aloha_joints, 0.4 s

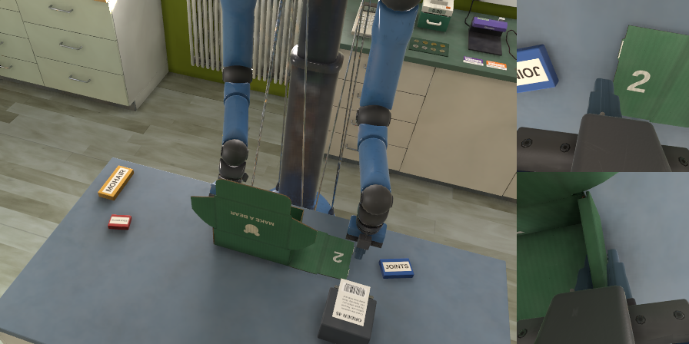R joints -18 -7 95 -10 -61 21, 478 -119 26, 47 0 -88, -1 -100 0, 13. L joints 10 5 90 0 -96 -9, 461 282 48, 0 0 -100, 1 -100 0, 0. Torso joints 770. Base. Camera 1298 213 1133, -68 -19 -71, -31 95 4
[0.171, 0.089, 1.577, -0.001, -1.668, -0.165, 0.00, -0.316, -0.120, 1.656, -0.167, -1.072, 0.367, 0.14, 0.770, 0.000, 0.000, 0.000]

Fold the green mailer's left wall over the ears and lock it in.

[0.164, 0.104, 1.552, -0.004, -1.659, -0.163, 0.00, -0.312, -0.120, 1.617, -0.182, -1.009, 0.377, 0.08, 0.770, 0.000, 0.000, 0.000]
